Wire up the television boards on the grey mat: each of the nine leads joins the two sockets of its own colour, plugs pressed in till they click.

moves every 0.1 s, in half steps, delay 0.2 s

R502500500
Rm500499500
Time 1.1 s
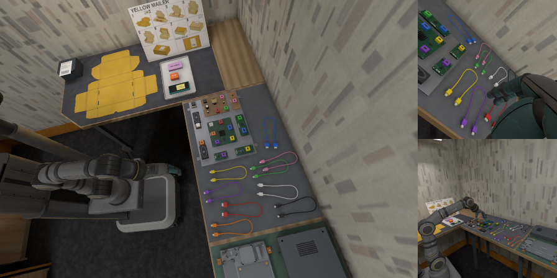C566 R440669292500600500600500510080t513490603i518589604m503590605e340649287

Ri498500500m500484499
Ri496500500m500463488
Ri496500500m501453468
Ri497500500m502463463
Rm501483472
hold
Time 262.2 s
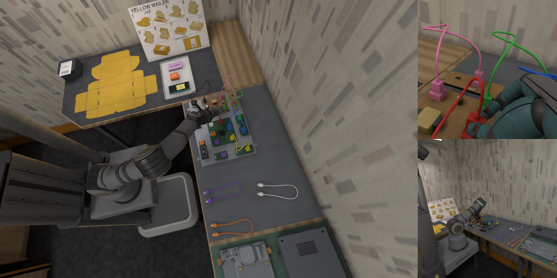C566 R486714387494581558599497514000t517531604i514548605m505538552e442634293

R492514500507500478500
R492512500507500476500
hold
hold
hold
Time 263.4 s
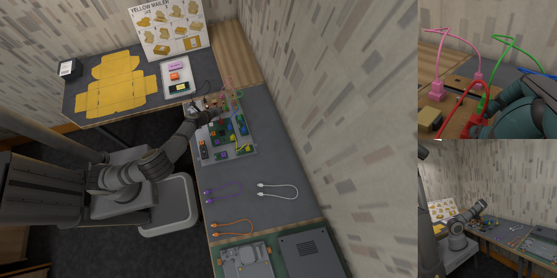C566 R486714386501580560598488514000t514530604i514547605m505538552e444636291

R500520508494496510500
R502520508492496518500
R500520508494498518500
R498520502498498504500e506514502
R494520502502498492500e514532488
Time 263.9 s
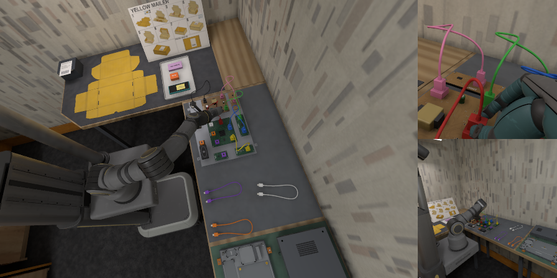C566 R486715387498581559598490516000t514531603i514547605m505538552e443636292

R494520502502498488500t503529484i506469480
hold
hold
hold
hold
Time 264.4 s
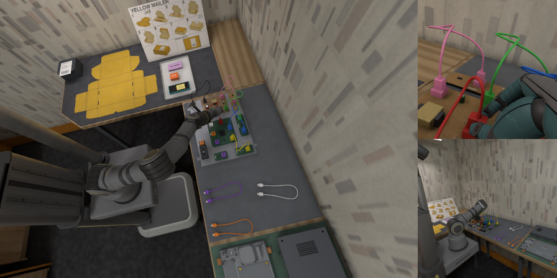C566 R485716387501581559598486516000t516532603i514548605m505538552e444638291

R498508502500500502500t501521490i505474487
R500498500t500507498i501490497
R500494496500500500500t500499500i500501500
R500492492t500499500
R498486482t500499500i500501500
R499478472t500498500i500501500
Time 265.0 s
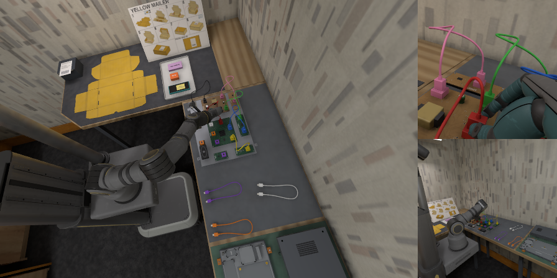C566 R485715387501581559598486516001t516531603i513551606m505538552e444638291

R499464466t500494500i500505499m500500501
R499450464t499487501i500511499m500500502
R501426470t498486501i500513499m500499504
R501404478t498489501i500509500m500500505
R500380486i499503500m500500505e434406494
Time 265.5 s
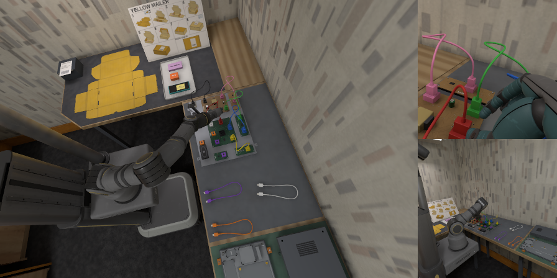C566 R485709381502580559598486516013t515523604i513559605m505538554e442633286

R500368492m500500505
R500368496t499499500m500499504
R498378498m500499503
R498402500
R500428500
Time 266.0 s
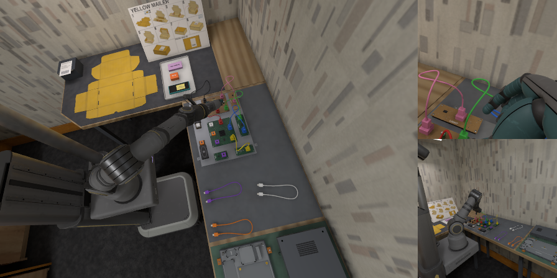C566 R485686379502581559598486516024t513514604i512565605m505537561e429615286

R502456500
hold
hold
hold
hold
